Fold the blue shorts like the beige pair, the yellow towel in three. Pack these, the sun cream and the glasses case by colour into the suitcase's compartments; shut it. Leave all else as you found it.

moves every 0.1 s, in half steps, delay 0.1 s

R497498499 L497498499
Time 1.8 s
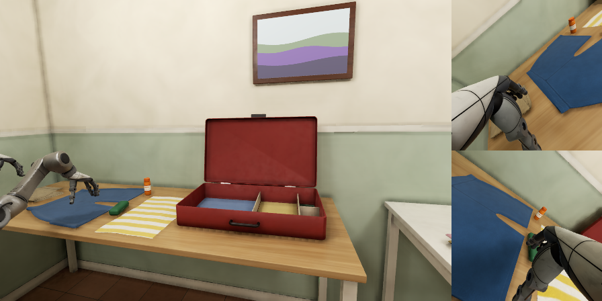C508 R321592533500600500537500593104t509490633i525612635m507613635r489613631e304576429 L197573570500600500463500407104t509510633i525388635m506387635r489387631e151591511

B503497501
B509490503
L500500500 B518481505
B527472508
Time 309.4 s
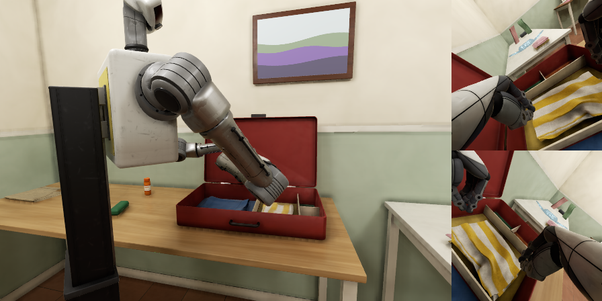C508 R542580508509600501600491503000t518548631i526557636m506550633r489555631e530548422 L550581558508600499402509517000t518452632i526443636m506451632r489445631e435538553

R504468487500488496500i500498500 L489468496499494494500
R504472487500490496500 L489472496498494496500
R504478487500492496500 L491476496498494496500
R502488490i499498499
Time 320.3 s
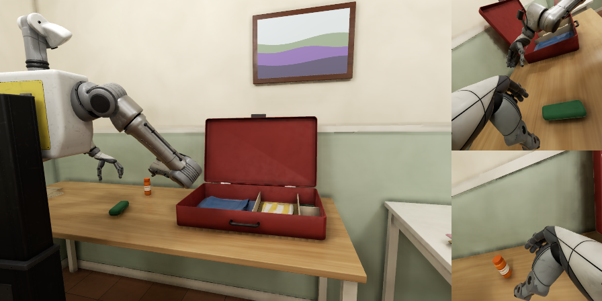C508 R397579603431561539549500587079t511504634i525599635m507599636r489599631e459552481 L335579578504600496407502463085t511499634i525396636m507399635r489398632e235547528

R480532541505500511500 L533530486494524501500t500501500i500502500m499500500
R477532543505500511500 L531532487496522500500t500502500m500499500
R476530541507500510500 L528532488496520500500
R475528539507500510500 L525534487496520500500
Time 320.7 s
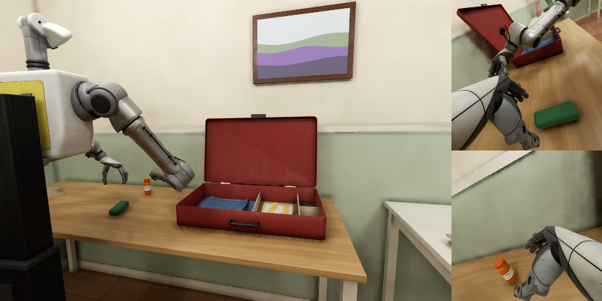C508 R393586612426554540548500588079t511504634i525599635m507599636r489599631e451556486 L342586575502600492402500479082t511498634i524399636m506399635r489398632e240547533

R473530536504502509500 L522536491497518499500t500501500
R472528534504502509500 L521538492497516499500
R471526532504502507500 L517538494497512499500
R470524530505500506500 L514538493499510498500
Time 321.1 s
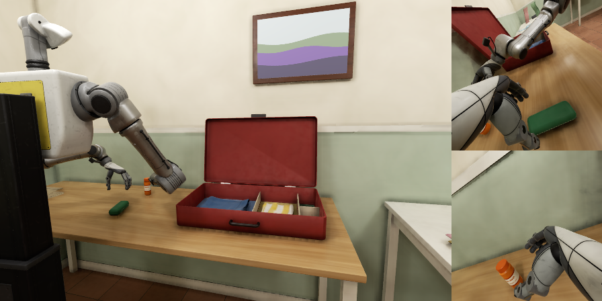C508 R388591619423548542548500588079t511504634i525599635m507599636r489599631e441560492 L346592574501599489400500490084t510499634i524399636m507399635r489398632e245547536

R473522527504500504500 L513536494500510500500
R476518523502502504500 L511534495500508500500
R477514521502502504500 L507530496500506500500
R479512515 L504528496500504500500
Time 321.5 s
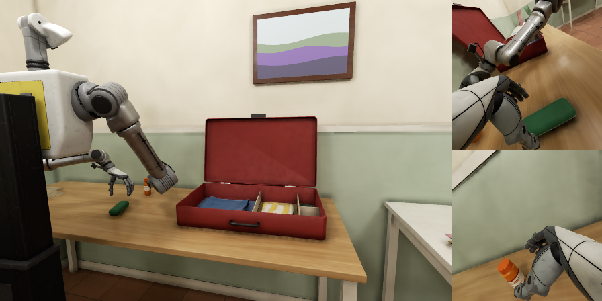C508 R382596626421544543548500588079t511504634i525599635m507599636r489599631e431562497 L349601573500599488400500498084t510499634i524399636m507399635r489398632e248549537

R483510511501500502500 L504520496500504500500
R491504504 L503510496
hold
hold
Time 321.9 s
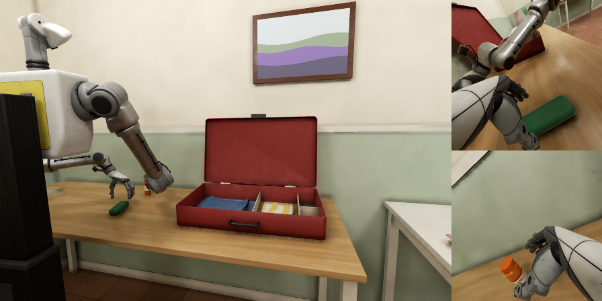C508 R379599629420543543548500588079t511504634i525599635m507599636r489599631e426562500 L350605572500599488400500500084t510499634i524399636m507399635r489398632e250550536

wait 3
R502498499
hold
hold
R499496498
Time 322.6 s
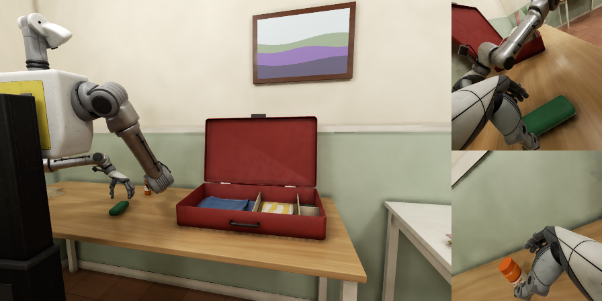C508 R380599629421543543548500588079t511504634i525599635m507599636r489599631e426562500 L350605572500599488400500500084t510499634i524399636m507399635r489398632e250550536

hold
Rt500501500r500499500 Li500499500m500501500
R496500500t501505500i500496500m500496500r500496500 L499502498t501497500i500503500m500504500r500504500
R490504503i500495500m500495500r500495500 L499508498t501496500m500505500
R485506505t500502500i500499500m500500499 L501514497t501496500r500504500
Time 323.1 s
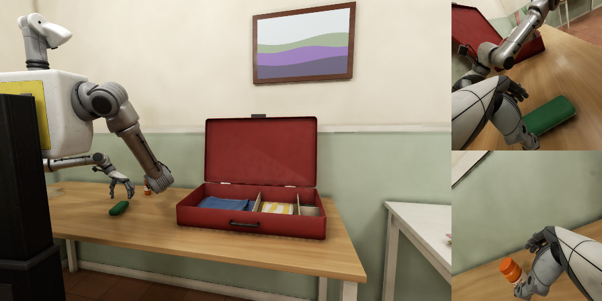C508 R379598629421543543548500588077t511505634i525598635m507598636r489598631e426562500 L350605573500599488400500500083t511498634i524399636m507400635r489399632e250550536

R480508510t500510500i500495500m500498499 L501518497t500499500i500499500m500501500
R476510510501502502500t500501500i500498500m500499500 L499520498t500491500i500504500m500503500r500502500
R474512511t500499500 L496524497t500499500i500501500m500501500r500501500
R471512510i500501500 L498524496t500498500
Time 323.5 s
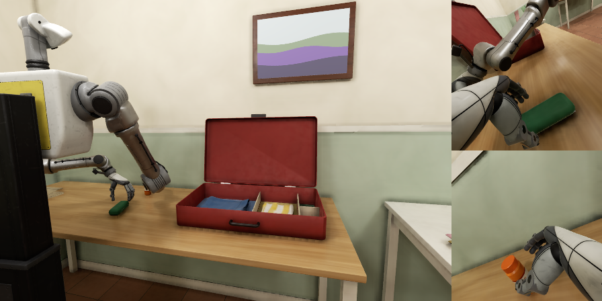C508 R376600631420542544548500588065t512512634i525593635m507594635r489594631e421563503 L350609572500599488400500500075t511494634i524402636m507404635r489403631e251551535

R470510513 L501524497t499503500i501500500m500499500
R474510511 L501522497
R476510510 L499522498i500501500
R481510507 L499518498
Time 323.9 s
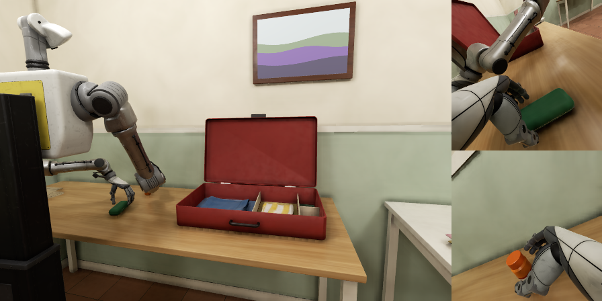C508 R370603634420542544548500588069t512509634i525593635m507594635r489594631e413563506 L350614572500599488400500500073t511493634i525404636m507404635r489403631e252552534

R485506505 L501514497
R490502503 L499508498
R496500500502500499500
R499498498
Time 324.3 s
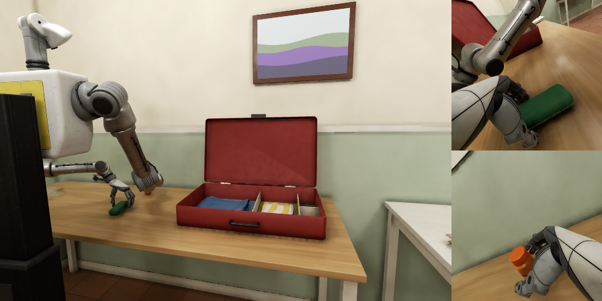C508 R367605635420542544548500587069t512509634i525593635m507594635r489594631e409562508 L349617572500599488400500500073t511494634i525404636m507404635r489403631e253553534

L501498497
Rt500501500i500499500m500499500r500499500 Lt500501500i500499500m500501500
Rt501504500i500496500m500496500r500496500 Lt500497500i500503500m500504500r500504500
Rt501508500i500493500m500492500r500492500 Lt501494500i500506500m500508500r500507500
Rt502510500i500490500m500490500r500490500 Lt502491500i500509500m500510500r500510500
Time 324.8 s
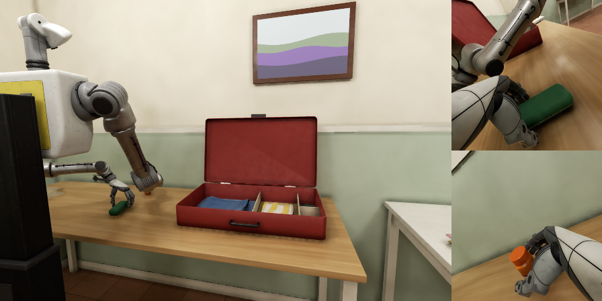C508 R366605636421542544548499588066t512510634i525592635m507593635r489593631e408562508 L349618572500599488400500500072t511493634i525404636m507405635r489404631e253553533

Rt502511500i500489500m500489500r500489500 Lt502490500i500510500m500511500r500511500
Rt502510500i500489500m500489500r500489500 Lt502490500i500511500m500511500r500511500
Rt501509500i500489500m500489500r500489500 Lt501495500i500511500m500507500r500511500
Rt499497500i500495500m500495500r500495500 Lt500500499i500501499m500501499r500501500
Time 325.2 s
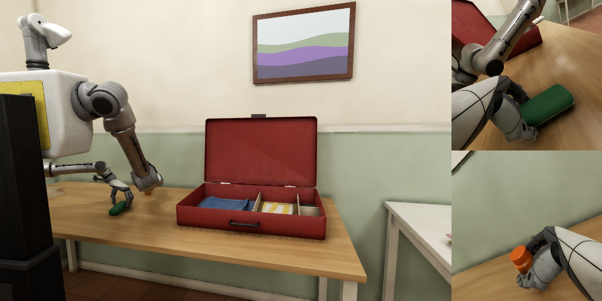C508 R366605636421542544548500588038t514523634i525577636m507578636r489578631e408562508 L349618572500599488400500500051t513485634i525417636m507418636r489418632e253553534

Rt500499500i500499500m500499500r500499500 Lt501488499i500504499m500502499r500502499
Rt501512498i500496499m500498499r500499500 Lt502476496i499508498m500504498r500503499
Rt502524495i499490497m500496498r500497499 Lt502471495i499513498m500507498r500503499
Rt502526493i499487496m500492497r500495499 Lt502473495
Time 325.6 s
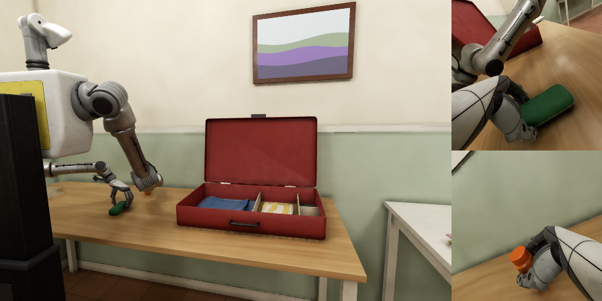C508 R366605636421542544548500588037t514522634i525574635m507576636r489575632e408562508 L349618572500599488400500500051t513485634i525418635m507418635r489418631e253553534

Rt502524494 L501498497t502472494i499515497m500510498
Rt502525493i498486496m499490497 Lt502473494
Rt501520495i499489497m499491498 Lt502473494
Rt501517496i499491498m500493498r500496499 Lt502473495
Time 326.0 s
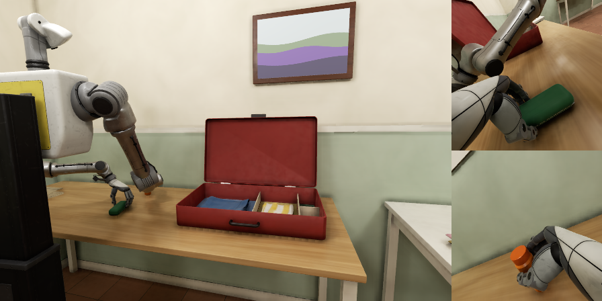C508 R366605636421542544548499588033t514524634i525572635m506575635r489575631e408562508 L349618572500599488400500500049t513484634i525418635m507418635r489418631e253553533

Rt501520495i499490498m500492498 Lt502473495
Rt501521495 Lt502472495
Rt501518496i499491498m500493498 Lt502472495
Rt501518496 Lt502472494
Rt501518496 Lt502472494
Rt501518496 Lt502472494
Rt501518496 Lt502472494
Rt500518496 Lt502473495
Rt500518496 Lt502473495
Rt500518496 Lt502473495
Rt500518496 Lt502472494
Rt500518496 Lt502472494
R501490497t500518496 L499490498t502472494
R501478497t500518496 L499480498t502473495
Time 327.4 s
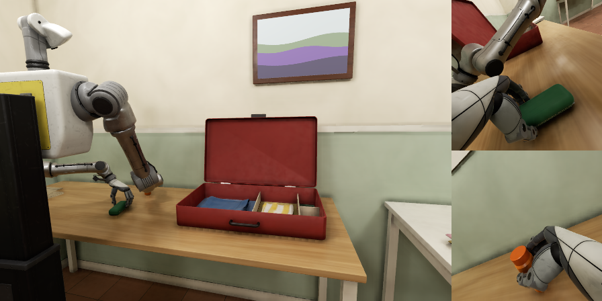C508 R366605636421542544548499588034t514524634i525572635m507575635r489574631e408562508 L349618572500599488400500500049t513484634i525418635m507418635r489418631e253553533

R501468497t500518496 L501472497t502473495
R502464495t500518496 L501466497t502472494
R504462494t500521495i499490497 L501464497t502472494
R504462494t501523494i499489497m499492498 L502462499t502472494
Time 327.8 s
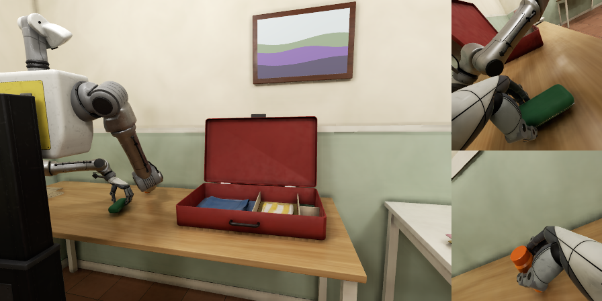C508 R367601636421542544549500587033t514524634i525572635m507575635r489574631e411562507 L349614572500599488400500500049t513484634i525418635m507418635r489418631e251552534

R504464494t501526493i499488496m499491497r500496499e529494504 L502462499t502472495
R505462493t501526493e531492504 L500460500t502472495
R509460491499496498500t501526493e543488505 L497462499t502472494
R512458487497492495500t501526493e556480510 L496460497t502472494
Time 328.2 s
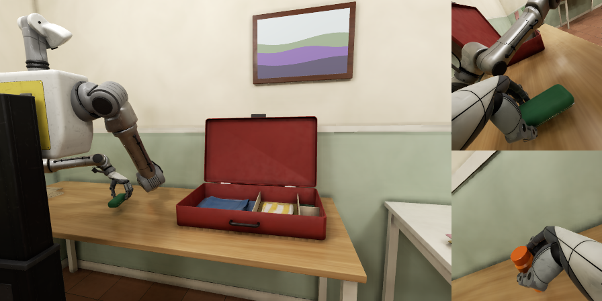C508 R367593635421542544549499587033t514524634i525571635m506574635r489574631e416562506 L349606572500599488400500500049t513484634i525418635m507418635r489418631e250550536

R517458480497486490500t501526493e582466517 L495458498502498499500t502472494
R522456478496482487500t501526493e602446525 L491456500504498500500t502472494
R527456473493476481500t500526493r500496499e617424538 L487458500504496500500t502472494
R530458470491472478500t500526493m500492498e621400545 L485458501504496500500t502473494
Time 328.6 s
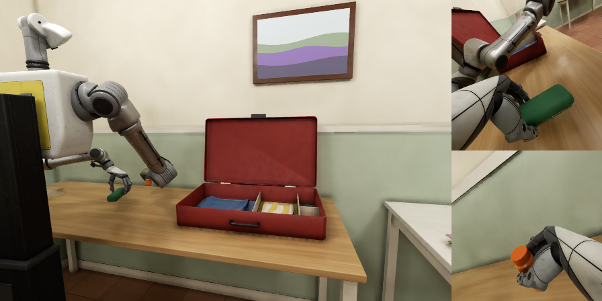C508 R370585631421548537542499591033t514524634i525571635m506574635r489574631e431557507 L348597573500599490400500499049t513484634i525418635m507418635r489418631e247547537

R530462467492468475500t500526493e615382550 L483462502504494500500t502473495
R528466466492468475500t500526493i498489497e598370554 L481464503507494501500t502473495
R524474468491468478500t500526493 L480468501t502472494
R521480471492470479500t500526493 L478472504504496500500t502472494
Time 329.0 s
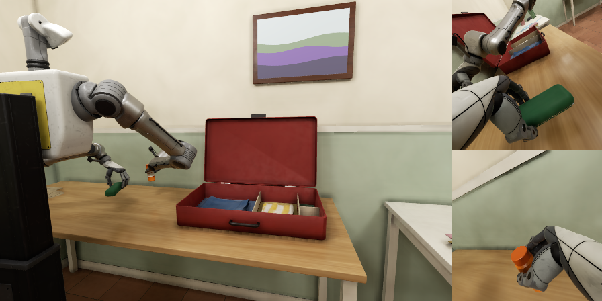C508 R376579624424562519523499597033t514524634i525571635m506574635r489574631e453537515 L345590574500600494400500495049t513484634i525418635m507418635r489418631e243545537

R520482472495470480500t500526493i499488497 L474476506504496500500t502472494
R515484472496468479500t500526493 L471478505504494500500t502473495
R515484472499468480500t500526493 L468478507504494500500t502473495
R513484473501466479500t500526493 L466478508504496500500t502472494e479492493
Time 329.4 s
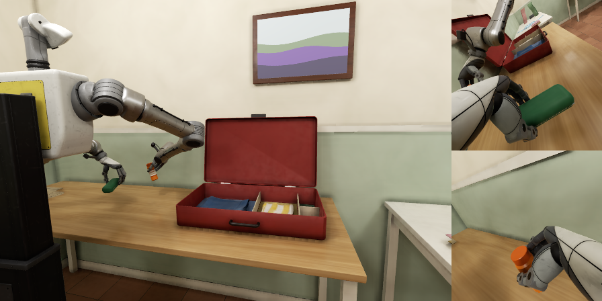C508 R380577618431573501502501600033t514524634i525571635m506574635r488574631e463514523 L340585575501600497400500492049t513484634i525418635m507418635r489418631e238543536

R513486471503466479500t500526493 L462480510503496501500t502472494
R511486472505464479500t500526493 L462480510503494501500t502472494
R510488470505464479500t499526493 L461482511503494501500t502473495
R509486473506464481500t499526493 L462484510505494502500t502473495
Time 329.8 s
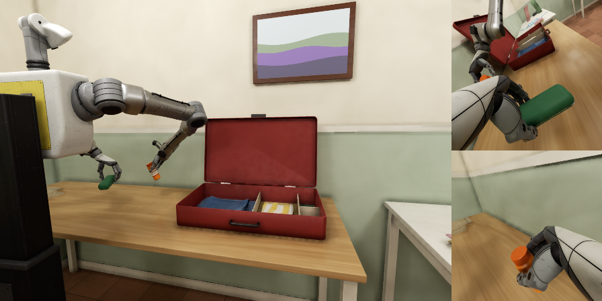C508 R383575613442581489482500598033t514524634i525571635m506574635r488574631e463492531 L334581577501600499401501489049t513484634i525418635m507418635r489418631e232541534

R508488471507464483500t499526493 L465484511t502472494
R508488471507462483500t499526493 L467484510503496501500t502472494
R508490471508464485500t499526493 L471486510503494501500t502472494
R507492470507464487500t499526493 L477488507504494500500t502473494
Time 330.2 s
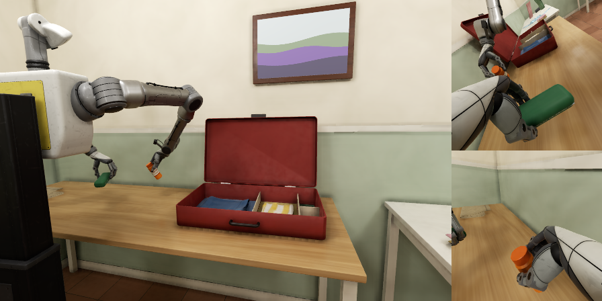C508 R385574606458589480455500589033t514524634i525571635m506574635r488574631e456473539 L325578581500600502401500485049t513484634i525418635m507418635r489418631e226537532

R509494469505464488500t499526493 L483488506504496500500t502473494
R507494470506464490500t499526493 L488488504504496503500t502473494
R506496472507466492500t499526493 L493490504504496503500t502472494
R505498470506466495500t499526493e484492508 L495490503t502472495
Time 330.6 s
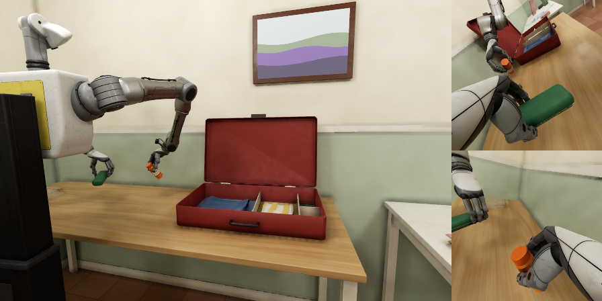C508 R387573601470592476437500578033t514524634i525571635m506574635r488574631e450464542 L321576582500600505402501482049t513484634i525418635m507418635r489418631e224536530

R507496470506468495500t499526493e493496504 L495488503504498500500t502473495
R507496470506468495500t498526493e500502500 L496488502504498500500t502473495
R505496470509468496500t498526493e500502500 L496490502503496501500t502472494
R505498470509468496500t498526493r501495499e504506498 L496492502503496501500t502472494
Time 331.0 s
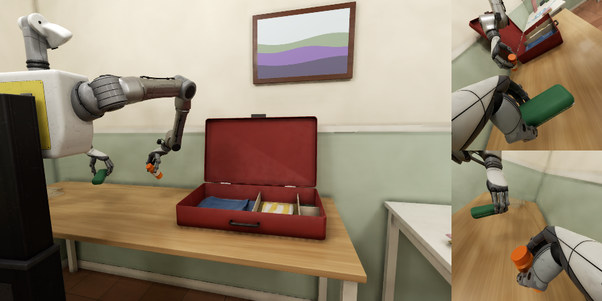C508 R389573594481595475419500559033t514524634i525571635m506574635r488574631e449462542 L320574584499600508402500480050t513484634i525418635m507418635r489418631e223535530

R505496470510468497500t498526493e507506496 L497492504t502472494
R506496472510470497500t498526493e509508496 L499492503503498501500t502472494
R506496472508472498500t498526493e511512495 L499492503503498501500t502472494m499509498
R505498475508472498500t498526493e509512496 L499492503503498501500t502472494
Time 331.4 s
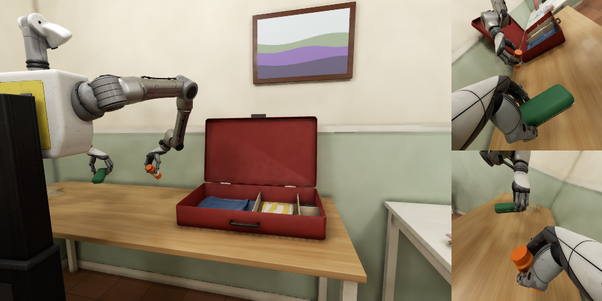C508 R391573589489597479408498539033t514524634i525571635m506574635r489574631e452462541 L319573585498600509403500478049t513484634i525418635m507418635r489418631e223535530

R505498475508472498500t498526493e511514495 L499492503503498501500t502472494
R504496476510474497500t498526493e511512495 L499494503t502472494
R504498476508476498500t498526493e511514495 L500494500503498501500t502472494
R504498478508476498500t498526493e505510497 L501494502t502472494
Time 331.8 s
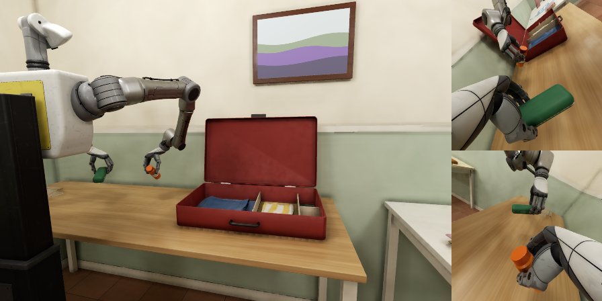C508 R392573584495599484402498521033t514524634i525571635m506574635r489574631e455464539 L319572586498599511403500476049t513484634i525418635m506418636r489418631e223535530

R505498479508476498500t498526493 L501496502t502472494
R504496480509478500500t498526493 L499496503502500499500t502472494
R502496481507480501500t498526493 Lt502472494
R502498481506482499500t498526493 L500496500503498501500t502472494
